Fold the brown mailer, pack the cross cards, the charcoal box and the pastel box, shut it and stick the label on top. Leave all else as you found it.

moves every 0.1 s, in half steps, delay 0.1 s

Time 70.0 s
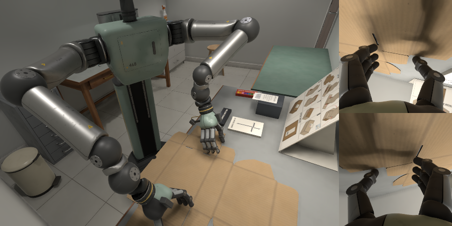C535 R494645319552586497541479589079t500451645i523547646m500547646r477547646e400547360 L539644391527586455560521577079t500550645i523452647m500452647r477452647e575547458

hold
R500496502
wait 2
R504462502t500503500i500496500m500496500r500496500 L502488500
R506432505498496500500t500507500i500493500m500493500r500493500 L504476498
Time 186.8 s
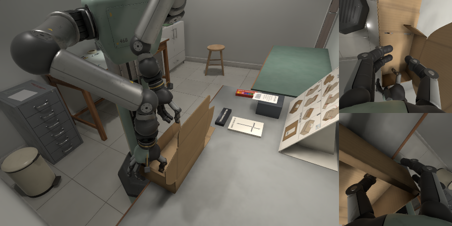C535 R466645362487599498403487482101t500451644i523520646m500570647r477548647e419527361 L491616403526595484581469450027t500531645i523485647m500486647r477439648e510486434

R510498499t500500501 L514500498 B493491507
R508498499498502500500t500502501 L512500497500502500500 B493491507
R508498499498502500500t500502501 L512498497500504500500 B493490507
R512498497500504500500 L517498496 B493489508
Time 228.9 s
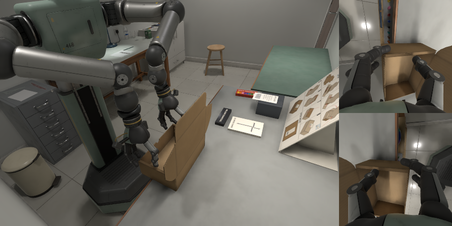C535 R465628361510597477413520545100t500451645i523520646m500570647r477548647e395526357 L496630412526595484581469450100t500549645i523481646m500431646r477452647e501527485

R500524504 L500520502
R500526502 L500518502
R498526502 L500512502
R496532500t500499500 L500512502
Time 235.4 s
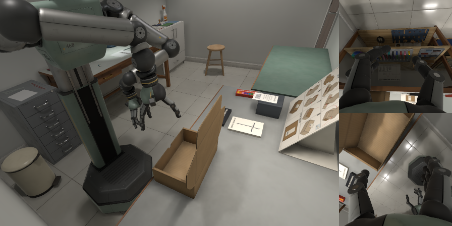C535 R481606393512599491402510483126t500427645i523571647m500571647r477571647e409510371 L447663468532591474563500578099t500549645i523481646m500431646r477453647e494573508

hold
hold
hold
B503501503
B510506511
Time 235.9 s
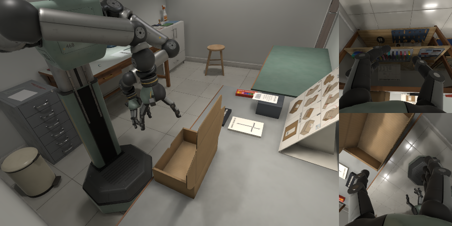C535 R481606393512599491402510483126t500427645i523571647m500571647r477571647e409510371 L447663468532591474563500578099t500549645i523481646m500431646r477453647e494573508

R500500500 B520512523
B530518535
B539523545
B545528552
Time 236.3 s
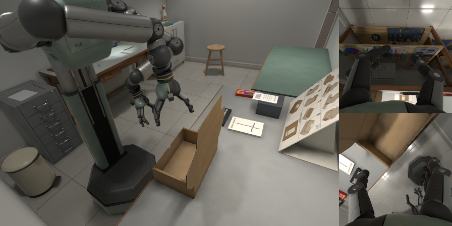C535 R499606400513599492404510475126t500427645i523571647m500571647r477572647e425511372 L459663472534591477557500582099t500549645i523481646m500431646r477453647e501573515

B549531557
B550531558
B548530556
B544528552
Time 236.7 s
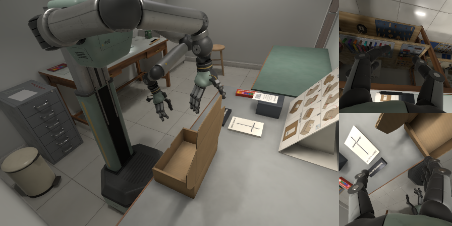C535 R537607421513599494409510459126t500427645i523571647m500571647r477571647e467511380 L486663485537591483542500591099t500549645i523481646m500431646r477453647e518573533

R494496499 B538524545
B530518535
L494496497500500498500 B520511523
B509505511
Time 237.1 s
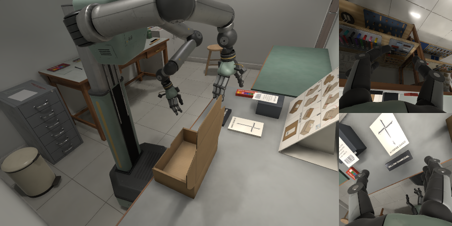C535 R562607440514599495415509448126t500427645i523571647m500571647r477571647e500510392 L503663498539591487531500595099t500549645i523481646m500431646r477453647e530573551

hold
hold
hold
hold
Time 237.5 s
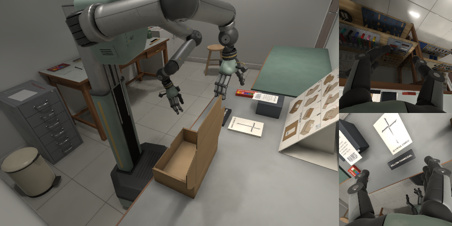C535 R562606441515599496416510447126t500427645i523571647m500571647r477571647e504510394 L503663499540591488530500596099t500549645i523481646m500431646r477453647e531574554

hold
hold
hold
hold
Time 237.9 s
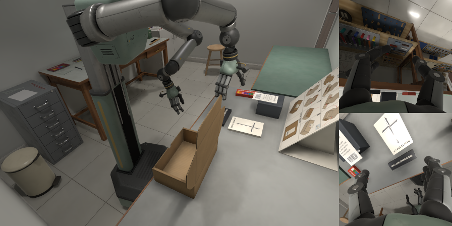C535 R563607441514599496416510447126t500427645i523571647m500571647r477571647e505511395 L504663499540591488530500596099t500549645i523481646m500431646r477453647e531573554

hold
R517514492500486504500
R536530484499470506500
R541538472501466508500
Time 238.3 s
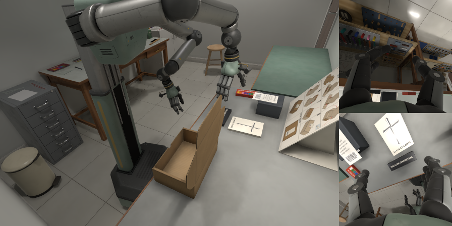C535 R565609440512599497419508441126t500427645i523571647m500571647r477571647e505511395 L503663499540591488530500596099t500549645i523481646m500431646r477453647e531574554

R537540462501466510500
R533536455499466508500
R531534455499466508500
R532534451501466510500
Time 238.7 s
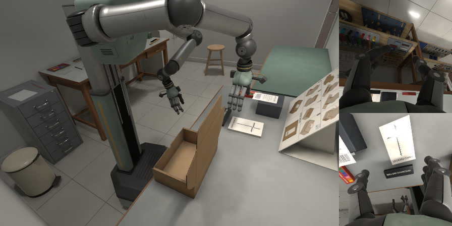C535 R574617432505600499437503422126t500427645i523571647m500571647r477571647e508516401 L504663499540591488530500596099t500549645i523481646m500431646r477453647e531574554

R531528455501468508500
R519516472500480504500
R505502491
hold
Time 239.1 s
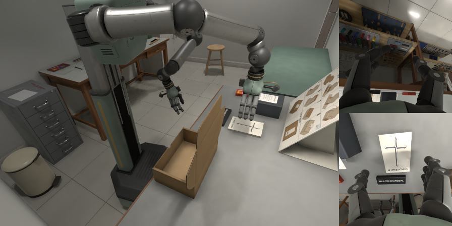C535 R580623425500600500452500412126t500427645i523571647m500571647r477571647e510522409 L504663499540591488530500596099t500549645i523481646m500431646r477453647e531574554

hold
R496530498
R498562496
R496574496e503570527
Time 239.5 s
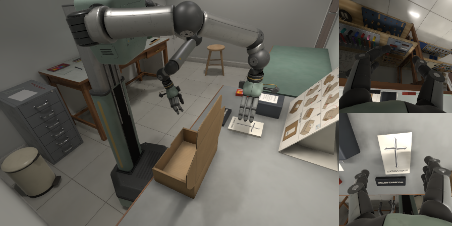C535 R579627424500600500452500412126t500427645i523571647m500571647r477571647e510524410 L503663499540591488530500596099t500549645i523481646m500431646r477453647e531574554

R496568498
R494558497
R496546500
R496540500
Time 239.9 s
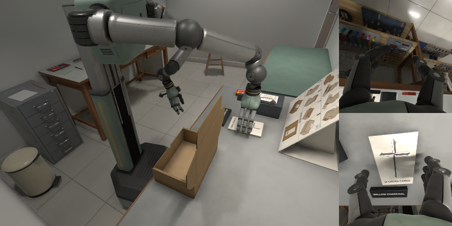C535 R579641424500600500452500412126t500427645i523571647m500571647r477571647e510536415 L504663499540591488530500596099t500549645i523481646m500431646r477453647e531573553

R496536500
R496520498
R496504500
R496498500
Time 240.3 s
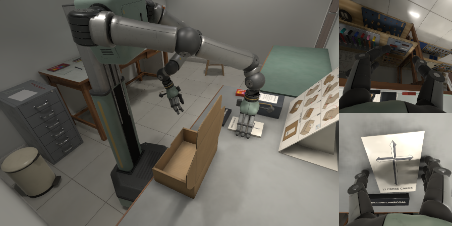C535 R580647424500600500452500412126t500427645i523571647m500571647r477571647e510543420 L504663499540591488530500596099t500549645i523481646m500431646r477453647e531573553

hold
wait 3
R494498497
R492498497
hold
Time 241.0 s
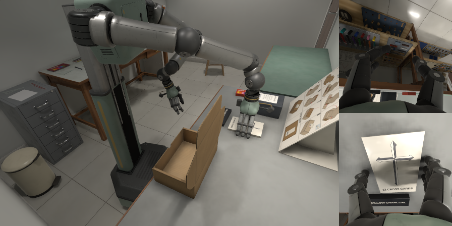C535 R580647424500600500452500412126t500427645i523571647m500571647r477572647e510543420 L504663499540591488530500596099t500549645i523481646m500431646r477453647e531573553

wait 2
Rt500502500m500499500r500499500
Rt500505500i500496500m500496500r500496500
Rm500496500r500496500
Rt500504500m500496500r500496500
Rt500503500i500496500m500496500r500496500
Rm500496500r500496500
Rt500502500i500496500m500496500r500496500
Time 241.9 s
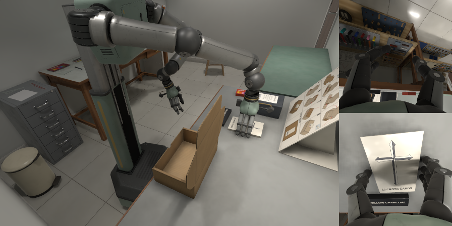C535 R579647424500600500452500412112t500434645i523565647m500564647r477565647e510543419 L504663499540591488530500596099t500549645i523481646m500431646r477453647e531573553

Rt500502500i500496500m500496500r500496500
Rt500503500m500496500r500496500
Ri500496500m500496500r500496500
Rt500503500i500496500m500496500r500496500
Rt500503500i500496500m500496500r500496500
Ri500496500m500496500r500496500
Rt500498500i500495500m500501500r500501500
Ri500495500m500501500r500501500
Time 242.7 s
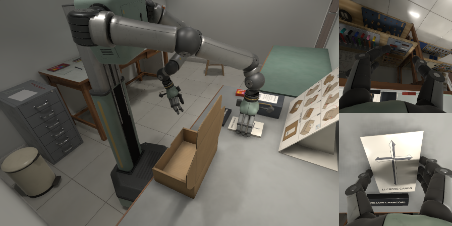C535 R579647424500600500452500412102t500438645i523559647m500558647r477558647e510543419 L504663499540591488530500596099t500549645i523481646m500431646r477453647e531573553

Ri500499500
Rt500507500i500498500m500497500r500497500
Rt500513501i500496501m500494501r500494501
R496494500t500517501i500493501m500492501r500492501
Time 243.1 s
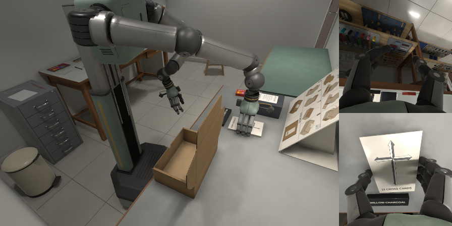C535 R579647424500600500452500412102t500438645i523557646m500558647r477558647e510543419 L504663499540591488530500596099t500549645i523481646m500431646r477453647e531573553

R496472500t500514501i500491501m500492501r500492501
R496446498t500514501i500490501m500491501r500491501
R494432497
R488432501
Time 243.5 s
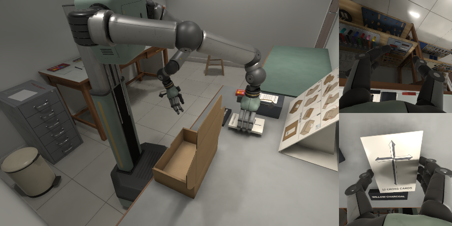C535 R580640424500600500452500412099t500440645i523557647m500557647r477557647e510538416 L504663499540591488530500596099t500549645i523481646m500431646r477453647e531573553

R475438509500508500500
R460444516500518500500
R441452523502526502500
R428458530502530502500
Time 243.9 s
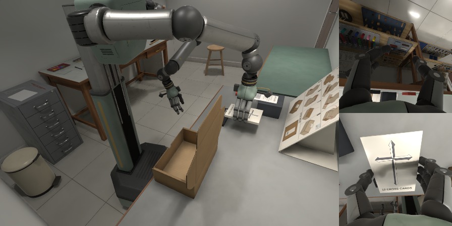C535 R573628426501600500444500417099t500440645i523556647m500557647r477557647e509526404 L504663499540591488530500596099t500549645i523481646m500431646r477453647e531573553

R422460535500532500500
R420462535500534500500
R422464535502534502500e484470468
R422464535502534502500e486462478
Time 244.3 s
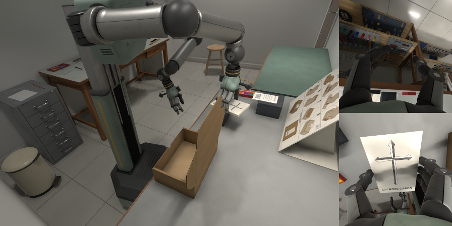C535 R557620434501600500426501433099t500440645i523556647m500557647r477557647e505521391 L504663499540591488530500595099t500549645i523481646m500431646r477453647e531573553

R423464536500534502500e488460485
R428466532500530502500e489468487
R454478519502518502500
R481492506
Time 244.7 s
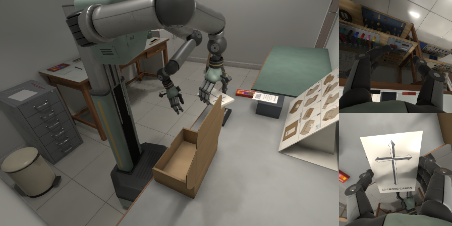C535 R542612441501600500412501452099t500440645i523556647m500557647r477557647e501513387 L504663499540591488530500595099t500549645i523481646m500431646r477453647e531574554

hold
R500500500500500502500
hold
hold
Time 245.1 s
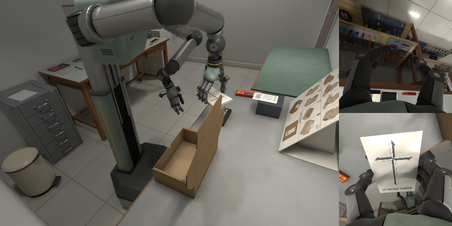C535 R541612441500600500412500453099t500440645i523556647m500557647r477557647e501512386 L504663499540591488530500596099t500549645i523481646m500431646r477453647e531573553

hold
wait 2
R500498502
R500498502
hold
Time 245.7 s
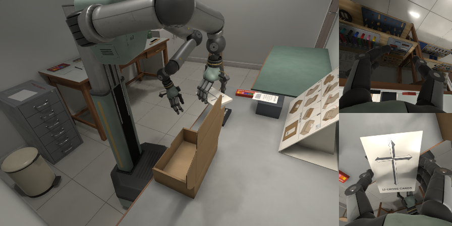C535 R541612441500600500412500453099t500440645i523556647m500557647r477557647e501512386 L504663499540591488530500596099t500549645i523481646m500431646r477453647e531573553

hold
R476498465500516500500
R453498432500530500500
R443498417500536498500
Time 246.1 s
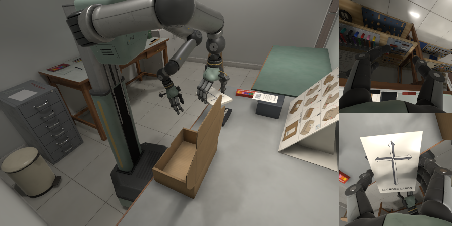C535 R540612439500600500410500457099t500440645i523556647m500557647r477557647e500512384 L504663499540591487530500596099t500549645i523481646m500431646r477453647e531573553

R443496415500536500500
R445498417500536502500e441496431
R447500419500536500500e438478441
R447500421500536500500e436482444
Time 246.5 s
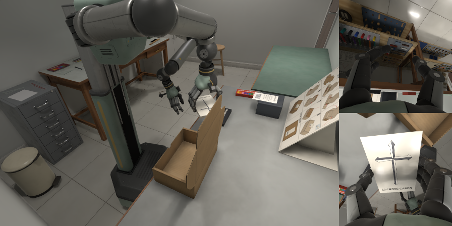C535 R528612421500600500402500482099t500440645i523556647m500557647r477557647e488513367 L503663498540591488530500595099t500549645i523481646m500431646r477453647e531574554

R447502421500534500500e432496444
R445508419500536502500
R447510421500536502500
R445510421500534502500
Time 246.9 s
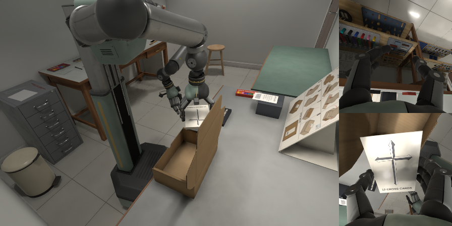C535 R517614404500600500400500509099t500440645i523556647m500557647r477557647e472511354 L503663499540591488530500596099t500549645i523481646m500431646r477453647e531573554

R447512421498534500500
R448512424498536500500
R450516426500534500500
R467530438500526500500
